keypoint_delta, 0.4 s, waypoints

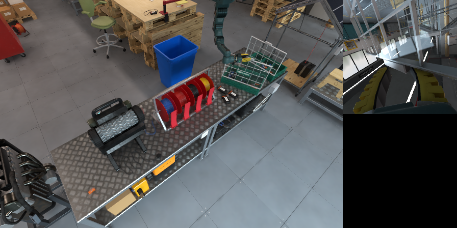R 762 1068 1534, 99 0 16, -16 2 99, 41. Base. Camera 1492, 0 79 61, 100 0 0

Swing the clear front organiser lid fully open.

R474515455498484501500469491 B500501500
